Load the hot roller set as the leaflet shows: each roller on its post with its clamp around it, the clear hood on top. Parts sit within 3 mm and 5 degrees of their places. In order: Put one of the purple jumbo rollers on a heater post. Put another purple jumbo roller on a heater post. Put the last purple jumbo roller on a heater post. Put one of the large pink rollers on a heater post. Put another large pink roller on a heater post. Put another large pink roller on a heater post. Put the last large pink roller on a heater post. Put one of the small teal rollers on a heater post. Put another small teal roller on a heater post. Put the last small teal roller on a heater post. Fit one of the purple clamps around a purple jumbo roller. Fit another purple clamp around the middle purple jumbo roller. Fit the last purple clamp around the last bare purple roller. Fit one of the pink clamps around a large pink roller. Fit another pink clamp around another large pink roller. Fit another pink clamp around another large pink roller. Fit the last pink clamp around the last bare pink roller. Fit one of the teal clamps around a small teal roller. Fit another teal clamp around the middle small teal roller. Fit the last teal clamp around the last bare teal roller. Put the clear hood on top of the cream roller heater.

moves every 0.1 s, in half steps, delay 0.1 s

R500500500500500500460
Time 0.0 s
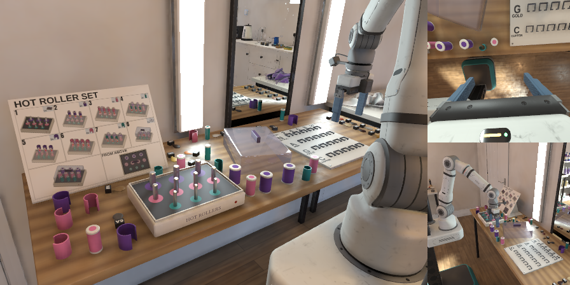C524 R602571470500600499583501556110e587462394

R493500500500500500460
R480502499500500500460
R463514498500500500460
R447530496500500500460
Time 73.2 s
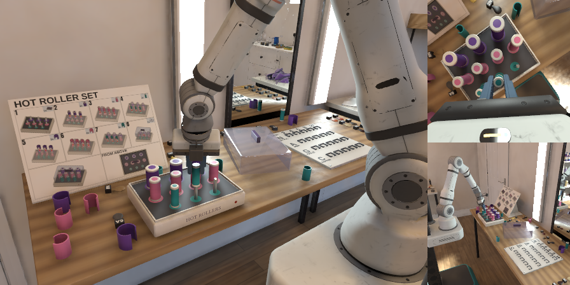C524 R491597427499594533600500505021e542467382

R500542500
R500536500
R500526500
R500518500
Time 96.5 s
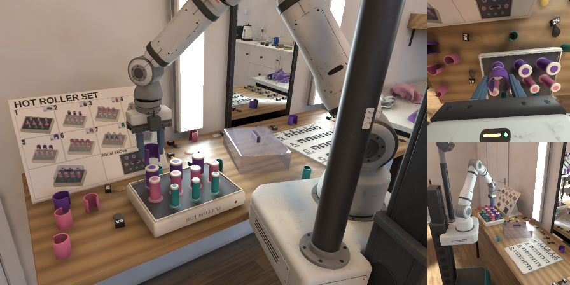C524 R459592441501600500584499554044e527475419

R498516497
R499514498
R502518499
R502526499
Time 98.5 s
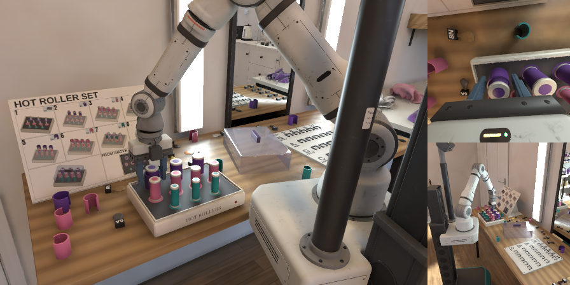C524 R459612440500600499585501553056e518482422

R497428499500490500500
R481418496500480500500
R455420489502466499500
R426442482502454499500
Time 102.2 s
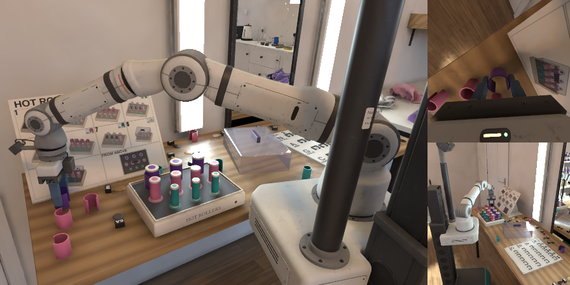C524 R399619426500600500490500599044e486528414

R554414517500538500500
R576424525499544498500
R589438530499548498500
R597456532499550498500
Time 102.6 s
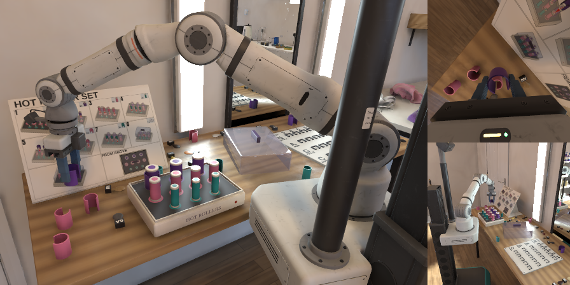C524 R409602429499600500515500599044e495508416

R603466533499552498500
R606474534499556498500
R607478535501556497500
R607480535501554497500
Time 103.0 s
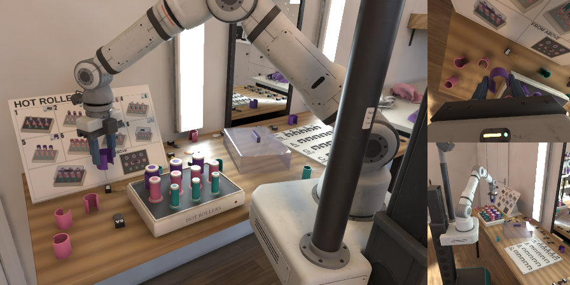C524 R431594436500600500552500586044e510489418

R607482535499552498500
R607484535499550498500
R607488535500548500500
R599494531502542499500
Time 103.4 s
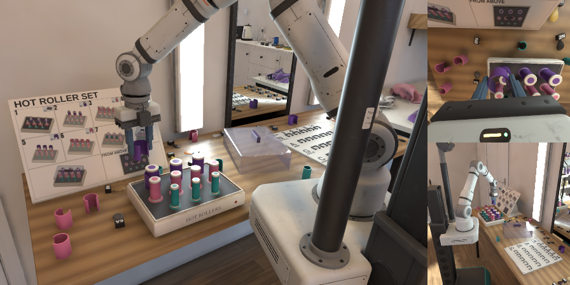C524 R454590444500600499580500559044e525476420

R585500528501532497500
R562508522499522498500
R540518514500514500500
R520518506500508500500
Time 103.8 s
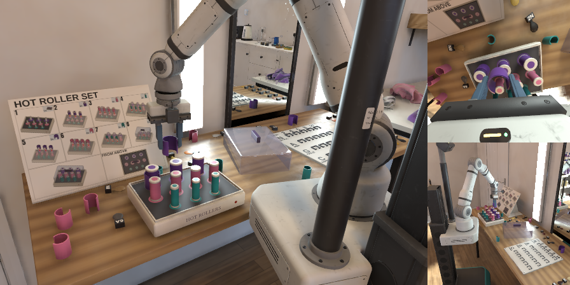C524 R472590449500600499593500538044e536470422

hold
R500500500
hold
hold
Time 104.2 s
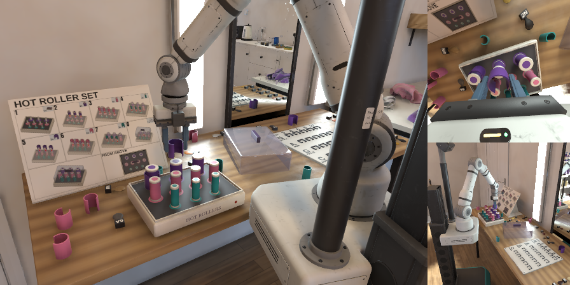C524 R474592450500600499594500534044e536470422

R500512500502502499500
R500524500
R500530500501502497500
R500530500
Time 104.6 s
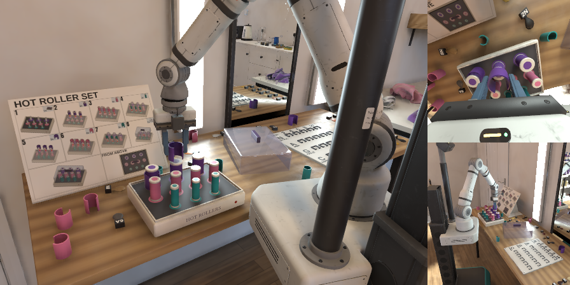C524 R474595450501600500594499533044e535471423

R500538500
R502550499
R500554500
R500552500
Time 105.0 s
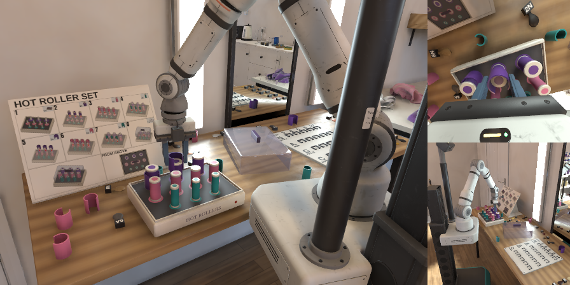C524 R474606450502600500594498533044e528476426

R500542500
R500528500
R500514500
hold
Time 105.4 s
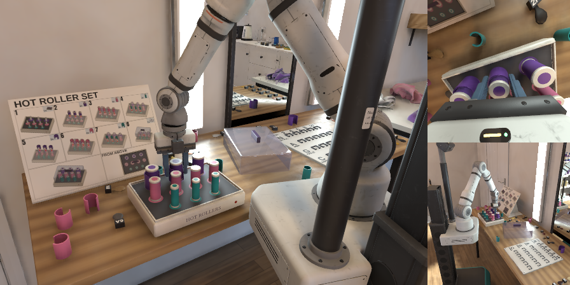C524 R474612450502600500594498533044e524479427

hold
R500504500500500500512
hold
hold
R500502500
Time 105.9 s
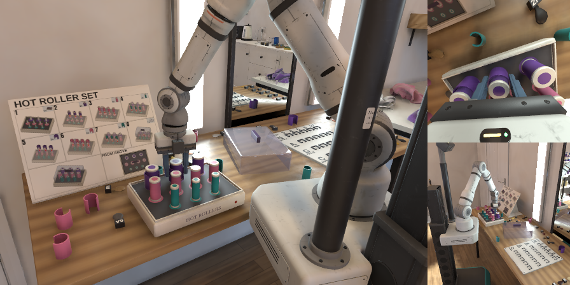C524 R475612450501600500594499533048e524479427

hold
hold
R500490500
R500476500
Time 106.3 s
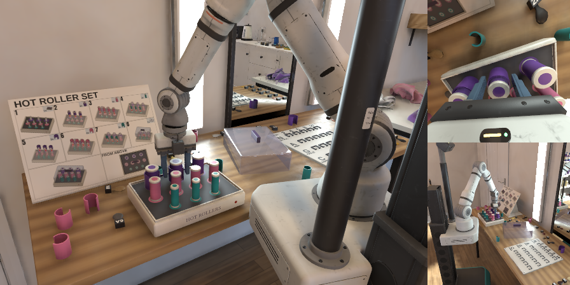C524 R475613450501600500594499533056e524479427

R501454502500500500507
R503432505
R515424523503500501500
R534430552503502501500
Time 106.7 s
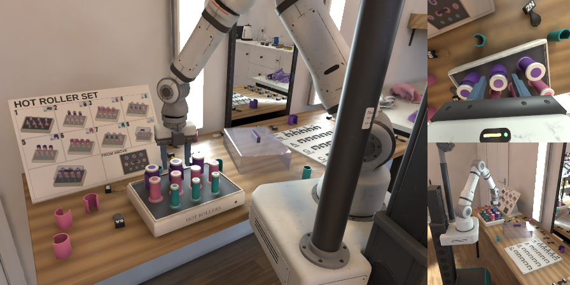C524 R475604450501600500594499533058e530475425

R548450576503502501500
R555472591503502501500
R560492595506502501500
R560502595506504501500
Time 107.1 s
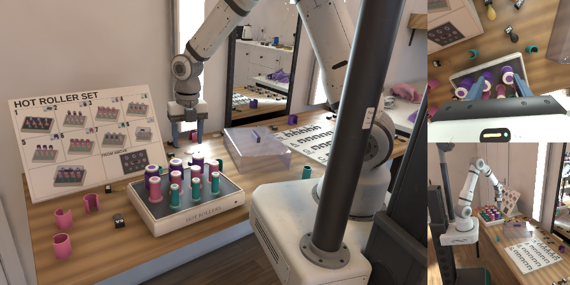C524 R484593465500600502595499532063e540470428

R562506595506504501500
R561508597507502500500
R562510595507502500500
R564510594508504502500
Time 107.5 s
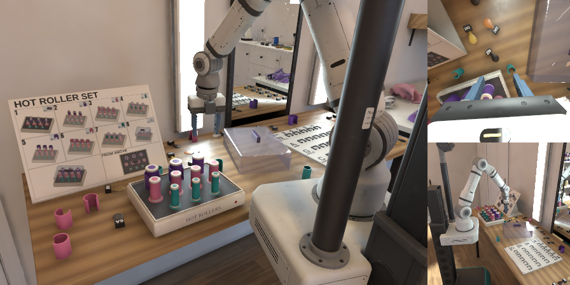C524 R497594485499600506595499530063e546470436

R564510594508504502500
R566508593507502500500
R566508593506502501500
R567508592507504503500
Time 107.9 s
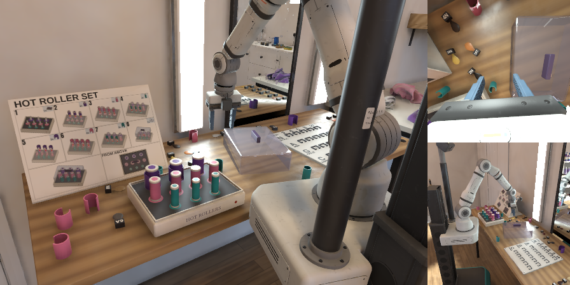C524 R510595505498599510596499528063e550472445

R568510589508504502500
R568508589508504502500
R570508588507504500500
R571508587507504500500
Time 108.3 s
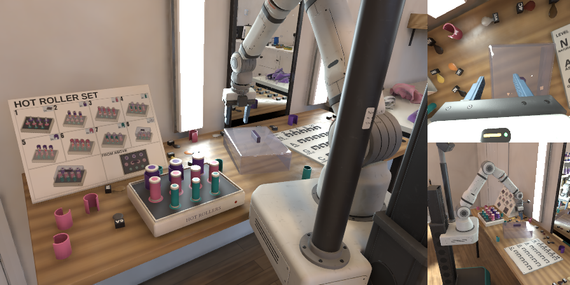C524 R527598526496599515597500525063e557476457

R571508587508504502500
R573508586508504502500
R573508586507502500500
R575508585507502500500
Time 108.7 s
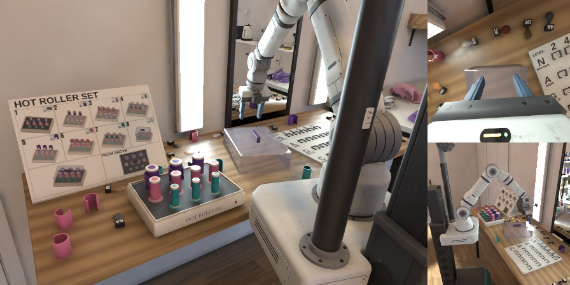C524 R540599543496598520597500522063e562480464

R575508585508504502500
R576508584508504502500
R577508581506504501500
R579508580506504501500
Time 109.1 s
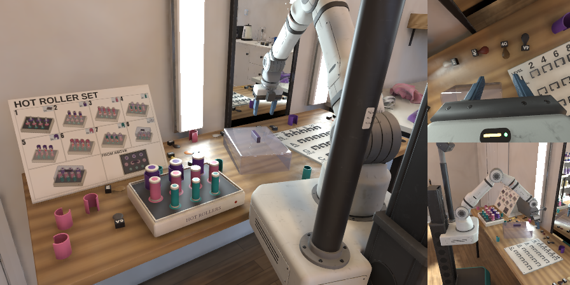C524 R558601563495597525598500520063e572489476

R579508580507504500500
R580508579507502500500
R580508579506502501500
R582508578506504501500
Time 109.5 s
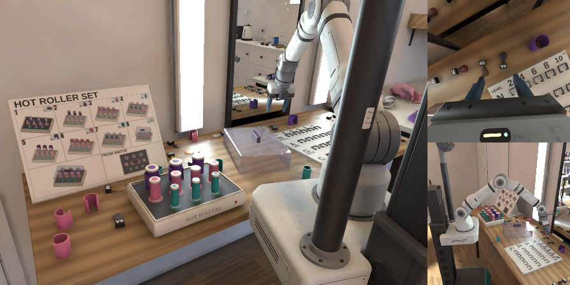C524 R573603578495596528598500518063e578497482

R581510576506504501500
R577514574506502501500
R571518568504502499500
R562524558504502499500
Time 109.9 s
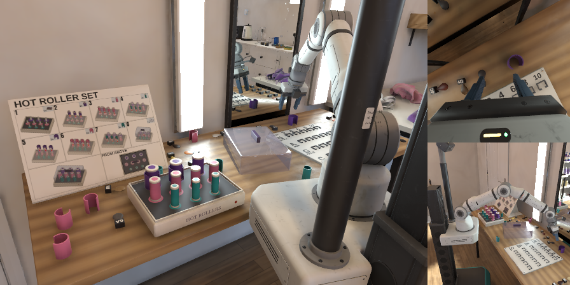C524 R592606596494595532599500516063e589515493

R543526541504502499500
R525526524
R512518511
R505508504
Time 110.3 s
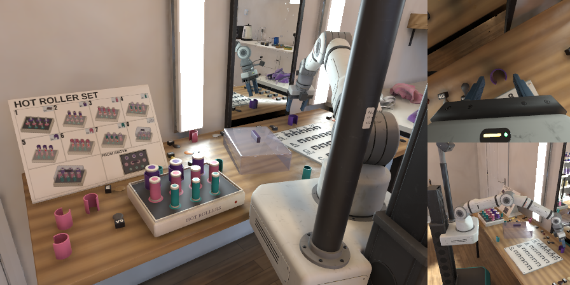C524 R600611603495594533599500515063e592524497

hold
hold
hold
hold
R494502502501514502500
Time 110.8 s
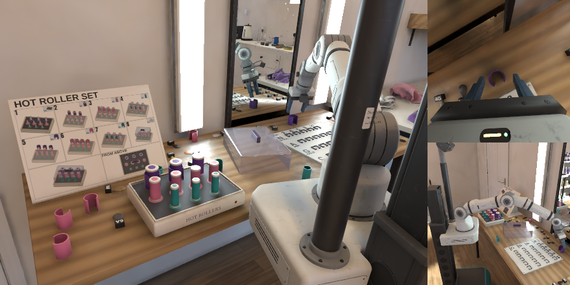C524 R601612604495594534599500515063e592526497

R489506505501524502500
R491520504500518500500
R497536502
R500546500
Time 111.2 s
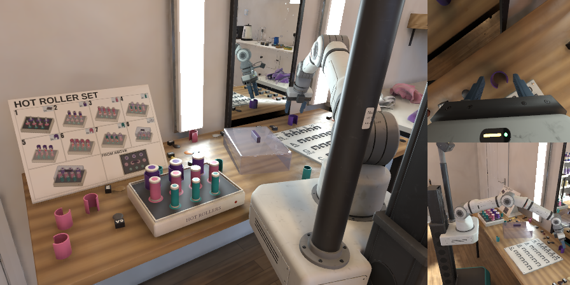C524 R599614605498594534600500504063e591527498

R500544500
R499532498
R502520499
hold
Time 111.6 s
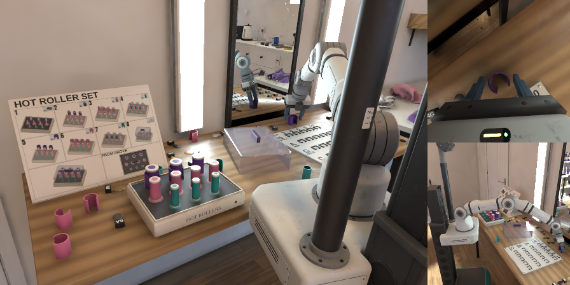C524 R599623605499594534600500503063e591531499

hold
hold
R499500498500500500473
hold
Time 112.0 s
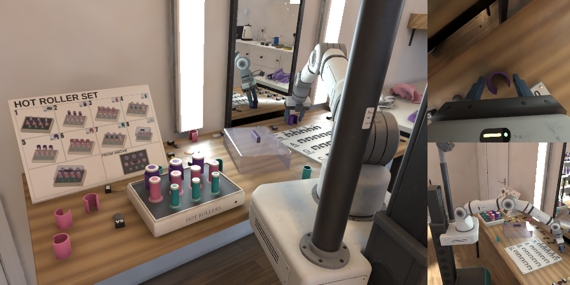C524 R599624604499594534600500503062e591532499

hold
R500498500
hold
hold
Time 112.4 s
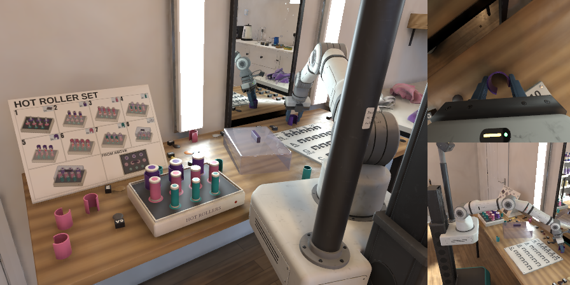C524 R599624604499594534600500503044e591532499

R500492500
R500476500
R494454494
R486432485
R468424469
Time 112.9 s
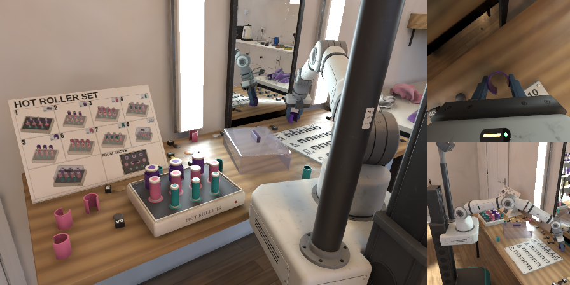C524 R598617604499594534600500503044e590525497

R449432447
R434450431
R424464423500498500500
R421478420
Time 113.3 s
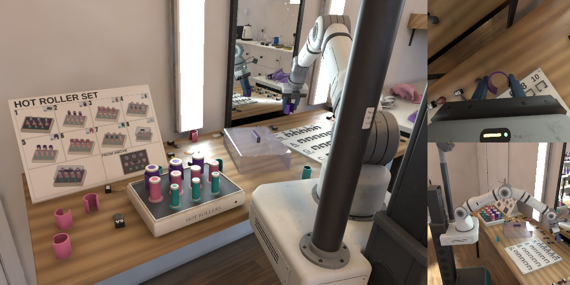C524 R589605594499594535600500503044e585509490

R420484418497498499500
R420486418497498499500
R422486417
R424488416498498501500
